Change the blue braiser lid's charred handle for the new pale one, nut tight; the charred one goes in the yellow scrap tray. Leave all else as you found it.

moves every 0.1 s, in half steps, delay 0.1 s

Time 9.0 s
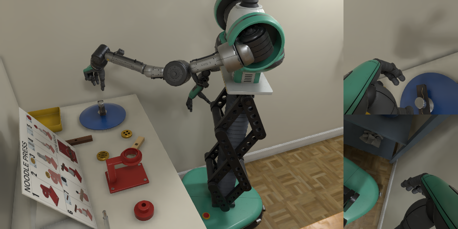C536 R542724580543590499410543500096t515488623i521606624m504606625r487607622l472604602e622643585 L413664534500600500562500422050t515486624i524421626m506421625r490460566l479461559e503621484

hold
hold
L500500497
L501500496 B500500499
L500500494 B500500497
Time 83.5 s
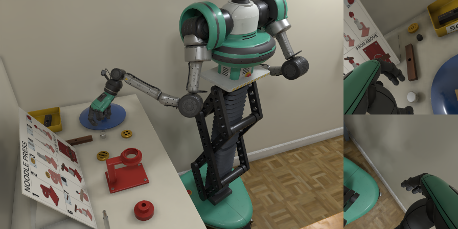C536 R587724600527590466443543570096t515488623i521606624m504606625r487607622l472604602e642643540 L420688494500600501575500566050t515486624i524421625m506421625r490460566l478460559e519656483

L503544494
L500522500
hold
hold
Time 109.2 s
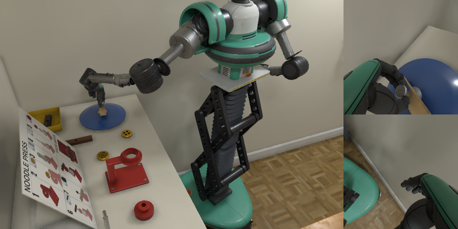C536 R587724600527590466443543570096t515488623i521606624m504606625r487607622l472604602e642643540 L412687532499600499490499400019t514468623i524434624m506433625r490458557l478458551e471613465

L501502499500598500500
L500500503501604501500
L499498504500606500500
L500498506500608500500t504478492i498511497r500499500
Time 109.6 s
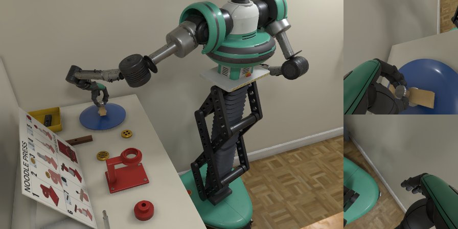C536 R587724600527590466443543570096t515488623i521606624m504606625r487607622l472604602e642643540 L412687532499600501428499431019t513468623i524435624m506434625r490458556l478458551e461619483

L500498506500610500500
L500498506499612501500
L500498506499610501500
L502498504499586501500
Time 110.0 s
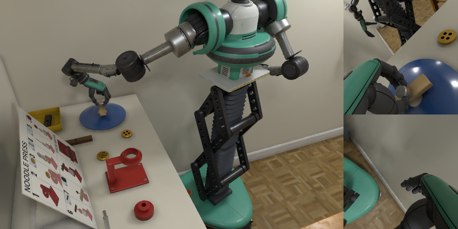C536 R587724600527590466443543570096t515488623i521606624m504606625r487607622l472604602e642643540 L411687532499600501400499493019t515469623i523435625m506434624r490457556l478458551e457620497

L500498503500544500500
hold
L501498501500502500500t500480493i499511497m500509497
Lt500485496i499508498m500507498r500500499l500500499
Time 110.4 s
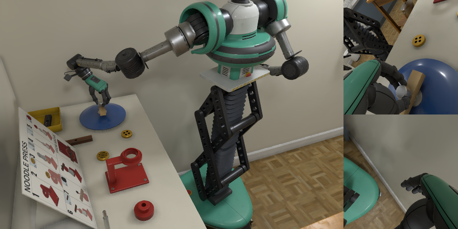C536 R587724600527590466443543570096t515488623i521606624m504606625r487607622l472604602e642643540 L411687532500600501405500531019t516469623i523434625m506434625r490457556l478458551e456620502

Lt500492498i499504499m500504499
L501498501497496500500t501500500i499500500m500501500r500500501l500500501
L501498501497488500500t500501500i500499500m500499500r500500501l500500501
L501498501500474500500t500501500i500498500
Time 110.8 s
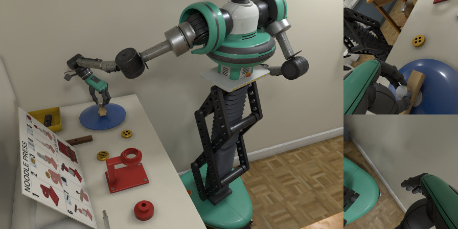C536 R587724600527590466443543570096t515488623i521606624m504606625r487607622l472604602e642643540 L411687532500600500405500530021t516470624i523434625m506434625r490457556l478458551e456620502

L500500500500450500500t500501499m500498499
L501500499500422500500t500502500i500498500m500497500
L503500497500402500500t500506500i500495500m500496500r500502502l501501502
L501500496500394500500t500507500i500496500r500502504l501501503
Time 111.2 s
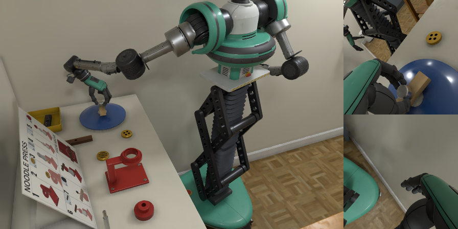C536 R587724600527590466443543570096t515488623i521606624m504606625r487607622l472604602e642643540 L412687533500600500400500496026t515473624i523432625m506432625r490457557l478458552e457621499

L501500496500392500500t500505500i500498500m500498500r500503505l501502506
L501498496500392500500r500501506
L501498496500392500500l500500503
L501498499500392500500r500499503l500500502
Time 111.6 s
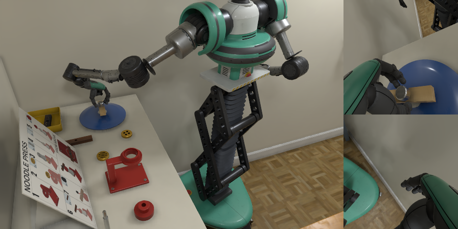C536 R587724600527590466443543570096t515488623i521606624m504606625r487607622l472604602e642643540 L412687532500600499431499428035t515479624i524428625m506429625r490460562l479461557e463620481

L501498501500392500500r500500502
L500498500501392501500
L500498497500394503500l500501501
L500496497499398501500
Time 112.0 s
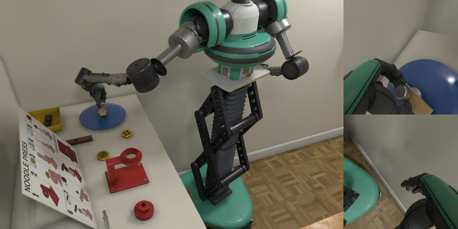C536 R587724600527590466443543570096t515488623i521606624m504606625r487607622l472604602e642643540 L412687532501600499501499400036t515479624i524428625m506428625r490460565l478460559e474614463

L501496501499404501500
L503498503501408501500
L503500506501406501500
L502500504500402500500
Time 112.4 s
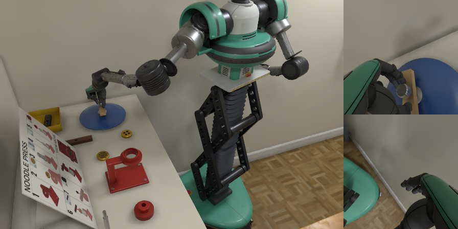C536 R587724600527590466443543570096t515488623i521606624m504606625r487607622l472604602e642643540 L413686532501600500571499430036t515479624i524428625m506428625r490460566l478461560e484614455

L500498506499398501500
L500500506497396500500
L500500506497394500500
L499500504497392500500
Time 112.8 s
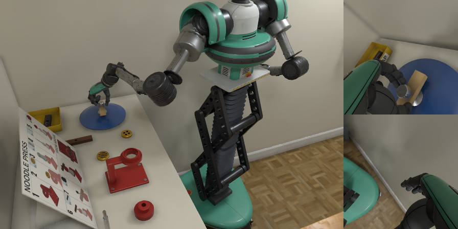C536 R587724600527590467443543570096t515488623i521606624m504606625r487607622l472604602e642643540 L413686533501600501599499486036t515479624i524428625m506428625r490460566l478461560e486626459

L499498504497416500500
L502498504499458499500
L503500500499488499500
hold
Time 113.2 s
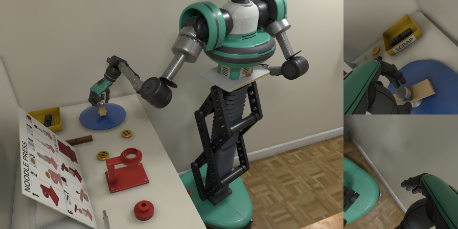C536 R587724600527590466443543570096t515488623i521606624m504606625r487607622l472604602e642643540 L412686533500600501591500542036t515479624i524428625m506428625r490460566l478461560e483636471

hold
Lt500495500i500505500m500505500
L500502503499502499500t500490500i500511500m500510500
Lt500489500m500510500
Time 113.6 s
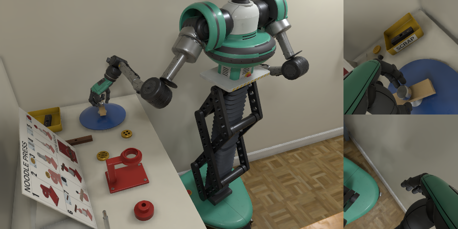C536 R587724600527590466443543570096t515488623i521606624m504606625r487607622l472604602e642643540 L412686533500600500590500543034t515478624i524429625m506429625r490460566l478461560e483636472

L501500501499502499500t500499500i500500499m500500499
L506500500500510500500t501493497i499502498m500503497r500499498l501499498
L504502498500526500500t502482494i498508497m500508496r500500497
L501500499500550500500t502477491i498512496m499511495l501499497
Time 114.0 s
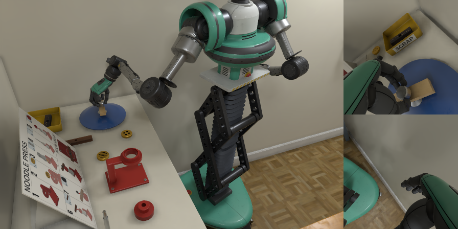C536 R587724600527590466443543570096t515488623i521606624m504606625r487607622l472604602e642643540 L412686533500600500592500540024t515472624i524433625m506433625r490460565l478461559e483636471

L501500499501578499500t501480493r500500497
L501500496501598499500t501478492i498514496m499512496r500500497l500500498
L501498496503606500500m500512496l500500498
L501498496501604501500r500500497l500500498
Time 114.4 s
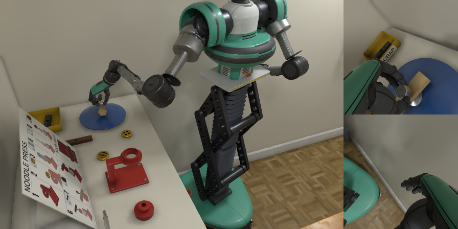C536 R587724600527590466443543570096t515488623i521606624m504606625r487607622l472604602e642643540 L413687533501600499598499480019t517468623i523434625m505435624r491460561l479460556e486624458

L501500496501602501500l500499498
L501500496503600500500
L500500497501598499500t499480492r499499498l500499498
L498500496500600500500
